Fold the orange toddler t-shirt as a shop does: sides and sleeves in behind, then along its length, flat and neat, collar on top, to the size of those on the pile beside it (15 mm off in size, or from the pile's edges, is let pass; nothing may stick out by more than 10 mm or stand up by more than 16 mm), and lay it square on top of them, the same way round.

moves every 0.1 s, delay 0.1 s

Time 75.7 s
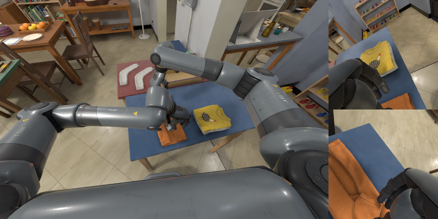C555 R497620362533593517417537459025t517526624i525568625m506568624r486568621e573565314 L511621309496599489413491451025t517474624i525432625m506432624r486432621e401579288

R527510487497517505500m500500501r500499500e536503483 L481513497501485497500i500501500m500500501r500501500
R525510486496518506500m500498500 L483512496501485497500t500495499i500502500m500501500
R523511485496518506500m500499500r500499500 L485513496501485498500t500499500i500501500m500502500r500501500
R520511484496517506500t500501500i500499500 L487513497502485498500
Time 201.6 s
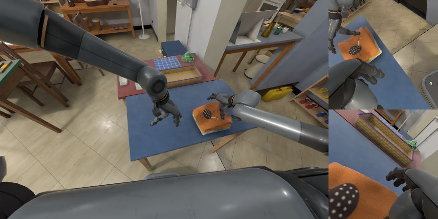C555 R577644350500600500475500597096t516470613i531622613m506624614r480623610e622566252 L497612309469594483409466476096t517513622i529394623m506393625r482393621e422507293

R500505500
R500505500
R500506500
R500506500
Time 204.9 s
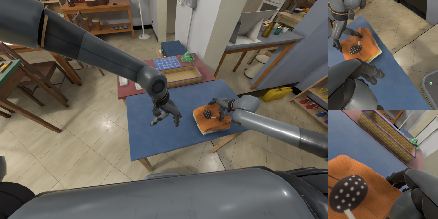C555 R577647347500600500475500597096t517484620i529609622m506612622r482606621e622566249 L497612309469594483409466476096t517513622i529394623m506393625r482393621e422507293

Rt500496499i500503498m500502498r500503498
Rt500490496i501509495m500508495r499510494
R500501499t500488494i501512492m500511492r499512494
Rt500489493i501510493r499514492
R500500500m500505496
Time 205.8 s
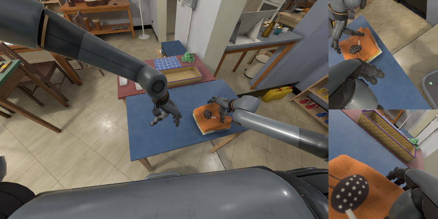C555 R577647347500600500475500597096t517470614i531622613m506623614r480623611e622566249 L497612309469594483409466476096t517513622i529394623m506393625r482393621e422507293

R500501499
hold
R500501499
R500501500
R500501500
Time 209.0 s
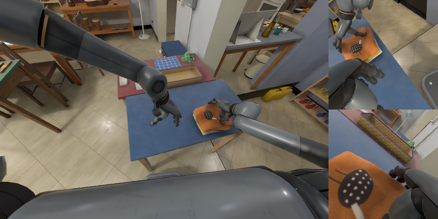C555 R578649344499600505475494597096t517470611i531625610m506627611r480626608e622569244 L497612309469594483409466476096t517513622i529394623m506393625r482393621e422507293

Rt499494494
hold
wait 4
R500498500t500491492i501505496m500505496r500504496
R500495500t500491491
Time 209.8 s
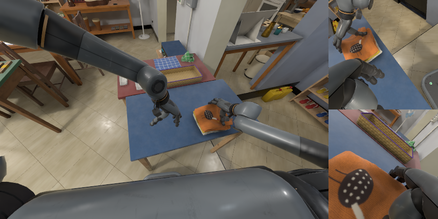C555 R578649344499600506475494597096t517466608i531626610m506628611r480627607e622569244 L497612309469594483409466476096t517513622i529394623m506393625r482393621e422507293

R500491501
R499487501t500498499i500501499m500501499
R499483501t500500499r500501500
R500480501t499500500
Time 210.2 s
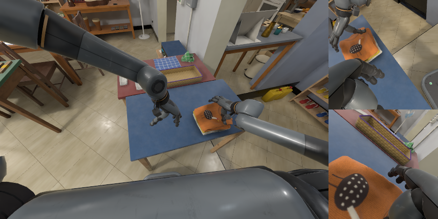C555 R578643345499600506475494597096t517463606i532630607m506631608r480630604e623564244 L497612309469594483409466476096t517513622i529394623m506393625r482393621e422507293

R501477500499500500500t499500500e503470505
R502476499498500499500t500499500
R505476497496500499500
R508477495495501499500
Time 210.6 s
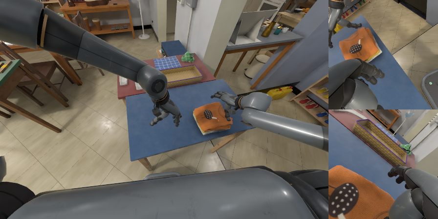C555 R579634344499600503475497597096t517464607i532630607m506631608r479631604e624554246 L497611309469594483409466476096t517513622i529394623m506393625r482393621e422507293

R509478493495500499500t500499499
R512479490495500499500
R515479488494500498500
R516479487494500498500e502516477
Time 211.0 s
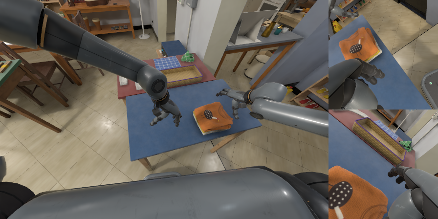C555 R583625340501600496475504597096t517463607i532630607m506631608r479631604e623542243 L497611309469594483409466476096t517513622i529394623m506393625r482393621e422507293

R517480488494500498500e502517478
R516481489494500499500e501516482
R516483489494500499500e499513488
R516484490494500498500e499509491
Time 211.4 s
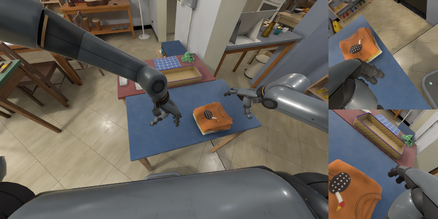C555 R590617335503599487475513596096t517463607i532630607m506631608r479631604e624549234 L497612309469594483409466476096t517513622i529394623m506393625r482393621e422507293

R515485491493500498500
R515487492494500498500
R513490493495500499500
R510493494496500499500
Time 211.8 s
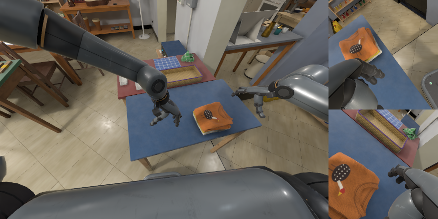C555 R598610331506597478476522594096t517463607i532630607m506631608r479631604e624552231 L497611309469594483409466476096t517513622i529394623m506393625r482393621e422507293

R507495496497500499500
R504497498
hold
hold
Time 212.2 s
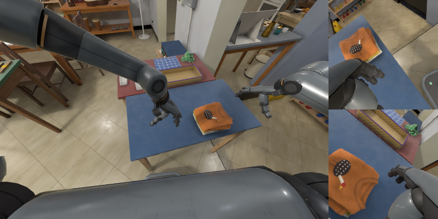C555 R600609329506597476476525594096t517463607i532630607m506631608r479631604e624552231 L497611309469594483409466476096t517513622i529394623m506393625r482393621e422507293

R500500500
Lt517491502i501494497m500496500
Lt548462498i502484492m500484497r499493498
Lt559432480i503470480m500473492r498485494
Lt538412460i503472478m500467484r497472484
Lt496418455i502483485m500475485r497474482
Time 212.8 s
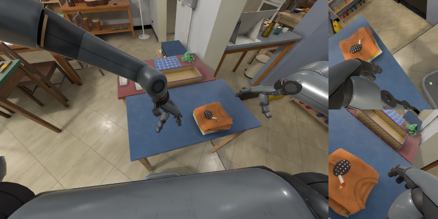C555 R600609329507597476476525594096t517463607i532630607m506631608r479631604e624552231 L497611309469594483409466476078t575465613i532371610m506371620r481382617e422507293

Lt478448470m500486489r498481485
Li500496495m500491492r499491491
Lt489493497m500494494r499495495
Rt500502501i500496503m500497503r500497503
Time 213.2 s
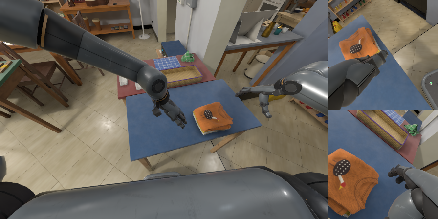C555 R600609329506597476476525594096t517463607i532630607m506631608r479631604e624552231 L497611309469594483409466476028t563399575i533359599m506351606r478358600e422507293

R500500499t500506506i499491508m500491508r501491507 L501500500t499499499
R500501498t500511509i499487510m500487510r501487510 L502501501501500499500t499499500
R501503497501500501500t500511508i499487509m500487509r501488509 L505502502501500498500
R501505496502500501500t500512507i498486509m500487509r501489508e499511492 L507502503501500497500
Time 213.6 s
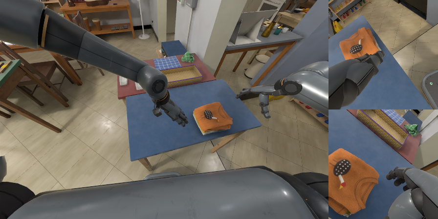C555 R600609329506597476476525594096t517469612i531622614m506623615r480623611e624552231 L498612309470594484409466476028t559397574i533357596m506347602r478356597e422507293

R500507494503500501500t500509504i499488507m500488507r501488507e498517488 L510503506501500496500t499500500e501506505
R500508493504500501500t500506503i499488506m500487505r501488505e496520485 L512504507502500495500e502506507
R500510492505499502500t500504501i499487503m500487502r501488503 L515505508503500494500t499500500
R500513490505499502500t500505502i499490501m500488500r501490501 L517507509503499493500
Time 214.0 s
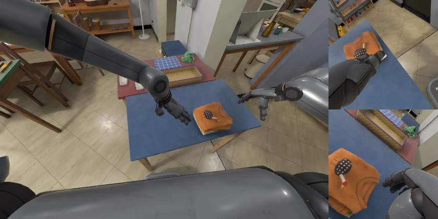C555 R600612327505598480476520595096t517482619i529606623m506607624r482608620e622558226 L502613311475596485407472476029t560398574i533357596m506347602r478356597e423509295

R499513489506500502500t500505503i499490500m500489500r501488500 L519507511503499492500t499499500
R499515488506500502500t500509504i499489500m500488500r501488500e489521477 L521508512503500491500t499499500
R499515489507499503500t500511503i499488500m500488500r501488500e486527477 L522509512504500490500
R498516489507499503500t500511502i499488500m500488500r501488500e485523477 L522510513504500490500t501500500
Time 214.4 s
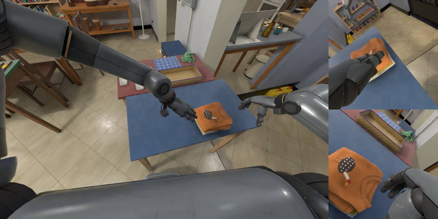C555 R600618323502599489474511596088t517487622i528591625m506592625r483593621e619566216 L511616316486598489405484474028t559397574i533357596m506347602r478356597e424515299

R498516489507500503500t499509500i499489500m500488500r501488500 L522511513504500490500t499500500
R497516489507500503500t499511500i500495500m500493500r501489500 L522511512504499490500
R497515489507499502500t500510500i500495500m500495500r500495500 L521511512504499490500t497499500
R497515490507499502500t500511500i500496500m500497500r500496500e482517481 L521511512504500491500t499499500
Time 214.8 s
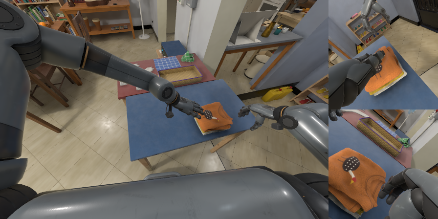C555 R599626318496600501473498596058t517503624i526578625m506577625r485577621e611575204 L522622323502600496404501473029t560398574i533357596m506347602r478356597e426527304

R497515491506500503500t500510500m500497500e478524483 L521512512503500491500t498499500
R496516491506500503500t500510500 L521512511503499491500t499500500
R496515492507499503500t500501500i500498500m500498500 L520512512503499492500t501500500
R495515492507499503500t500507499i500495499m500497499 L521513511503500492500t501500500
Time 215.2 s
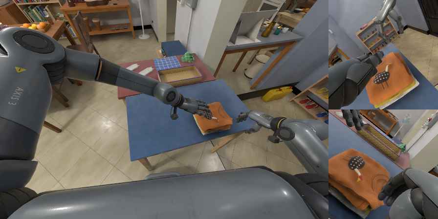C555 R598631315493599510473488596044t517514624i526574625m506574625r485574621e604581198 L530626328514599500405513472028t557396574i533357596m506347602r478356597e427537306

R495515492507500503500t500504500i500501500m500501500 L521514511503500492500
R495515493507500503500t500507499i500498500m500499500 L521514512503499493500
R496515494507499503500t500501500i500503500m500502500 L520514512503499493500
R495515494507499503500m500501500 L521514511503500493500
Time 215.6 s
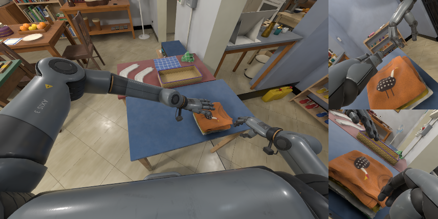C555 R595638312488597521473477594037t517520624i526573625m506573624r485574621e598583193 L540632333525597504407525473028t559397574i533357596m506347602r478356597e430553307

R494515494508499503500i500502500 L521515511503500493500
R493515494509499503500 L521515511503500493500
R492514494510499504500 L520515511504499492500
R491514494510499504500 L519516511504499492500
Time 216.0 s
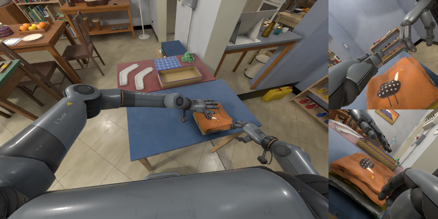C555 R592645310483592534474462589038t517520624i526574625m506574624r485574621e591586188 L551639339535593508410536474028t559397574i533357596m506347602r478356597e434579302

R490513495509499504500 L517515510503499494500
R490512496508499503500 L516513509502499495500
R492510497507500503500 L514512508502500495500
R493508498505500503500 L511511506502500495500
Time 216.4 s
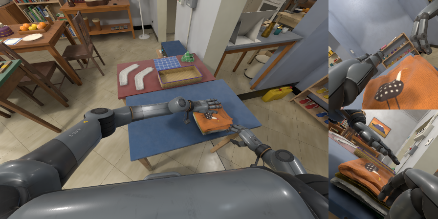C555 R589649308479587545475451583038t517520624i526574625m506574624r485574621e584591187 L557645343542590512414544475028t559397574i533357596m506347602r478356597e441592295

R494506499504499502500 L508508505502499496500
R495505498504499501500 L507506504
R497503499 L505504503501500499500
R498502500501500501500 L503502501501500499500
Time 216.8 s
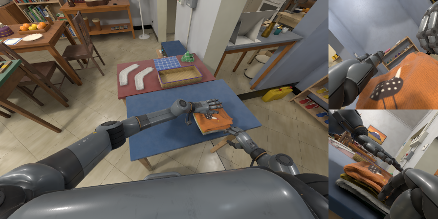C555 R586652307476582551477444579038t517520624i526574625m506574624r485574621e577596187 L562649346547587514416549476028t559397574i533357596m506347602r478356597e449600288

hold
hold
hold
L500500500
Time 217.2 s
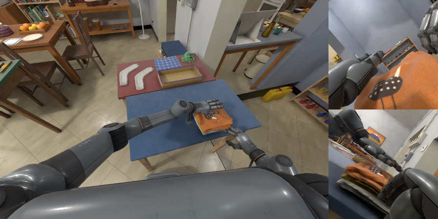C555 R586653308475582552477443579038t517520624i526574625m506574624r485574621e576597187 L562650346548587515417550476028t559397574i533357596m506347602r478356597e449601287

L500501500
L500503500
L500504500
L500505500
L500506500
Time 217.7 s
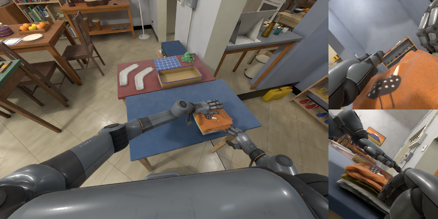C555 R586653308475582552477443579038t517520624i526574625m506574624r485574621e577597187 L562651346548587515417550476028t559397574i533357596m506347602r478356597e450601286

L500506500
L500506500
L500505500
L500505500
